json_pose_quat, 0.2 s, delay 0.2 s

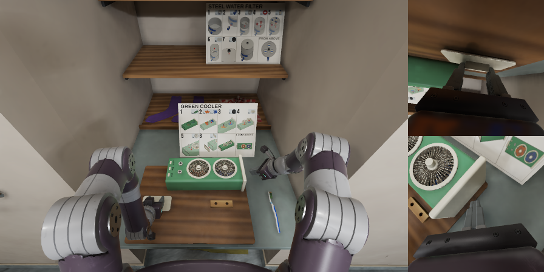R 549 -236 79, 39 47 -79, 77 -64 0, 0. L 425 214 39, 77 0 -64, 0 100 0, 50. Base. Camera 25 -1 820, 72 0 -69, 0 -100 0
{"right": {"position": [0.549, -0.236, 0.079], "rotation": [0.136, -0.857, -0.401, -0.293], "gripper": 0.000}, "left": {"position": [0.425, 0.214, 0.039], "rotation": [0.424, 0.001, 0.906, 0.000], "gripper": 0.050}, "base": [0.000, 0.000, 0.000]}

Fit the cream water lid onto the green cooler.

{"right": {"position": [0.549, -0.236, 0.078], "rotation": [0.136, -0.857, -0.401, -0.294]}, "left": {"position": [0.424, 0.214, 0.045], "gripper": 0.039}}
